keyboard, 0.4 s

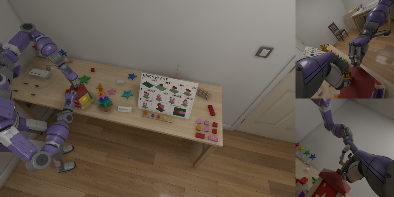R -528 1000 767, 2 58 82, 1 -82 58, 0, tips 15 42 124, 24 51 125, 6 51 125, -10 41 60. L -529 963 831, 0 100 0, -84 0 55, 19, tips 15 -29 124, 24 -63 126, 6 -62 125, -11 -43 55. Base. Camera 1909, 1 80 59, 100 -2 0

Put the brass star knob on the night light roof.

L> f2 s2 x15
